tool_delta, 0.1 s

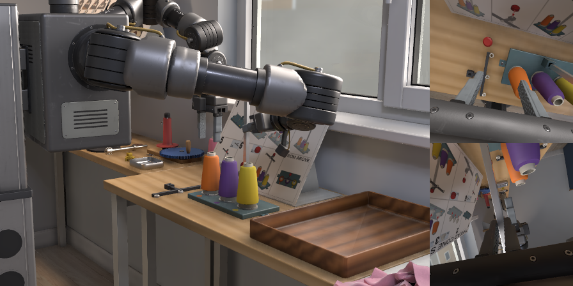R 94 274 1613, -57 31 76, -80 0 -60, 11. L -14 316 1720, 0 100 -1, 60 0 -80, 62. Base. Camera 482, 0 19 98, 100 -1 0

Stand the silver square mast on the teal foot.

R503500500500499499489 L500500500 B500500500
